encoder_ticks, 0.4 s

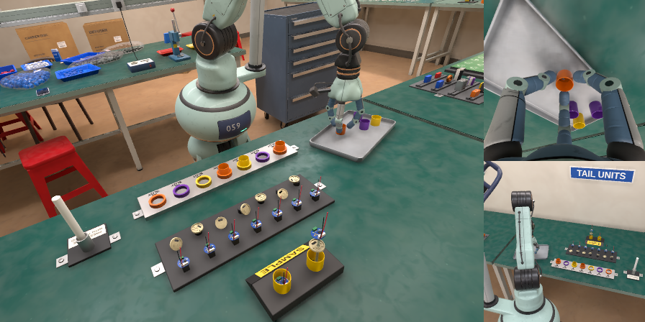R joints -24 25 115 -8 31 -88, 380 182 33, 1 0 -100, -48 88 0, 32, tips 0 -23 147, 20 12 147, -22 12 147. Torso joints 227. Base. Camera 853 -441 439, -72 40 -57, 54 84 -9
1773,2329,3358,1958,2400,1049,32,0,-23,147,20,12,147,-22,12,147,227,0,0,2048

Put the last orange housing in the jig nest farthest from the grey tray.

1773,2329,3358,1958,2400,1049,10,0,-16,147,14,8,147,-17,10,147,227,0,0,2048
